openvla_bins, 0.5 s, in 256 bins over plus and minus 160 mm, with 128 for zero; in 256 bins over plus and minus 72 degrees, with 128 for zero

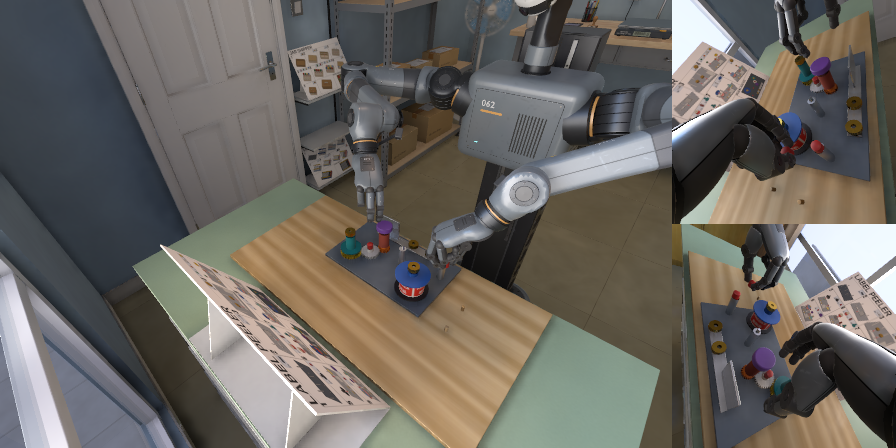R 96 -43 858, 5 77 63, 0 63 -77, 62, tips 17 8 124, 27 86 125, 6 86 125, -13 40 65. L 242 78 730, 7 77 63, 99 0 -11, 6, tips 17 -35 123, 25 -59 124, 6 -58 124, -14 -43 56. Base. Camera 662, -6 -77 -64

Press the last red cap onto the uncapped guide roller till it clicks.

71 80 172 129 140 137 197 128 128 128 128 128 128 128 128 128 128 128 128 73 77 160 128 130 130 0 128 128 128 128 128 128 128 128 128 128 128 128 128 128 128
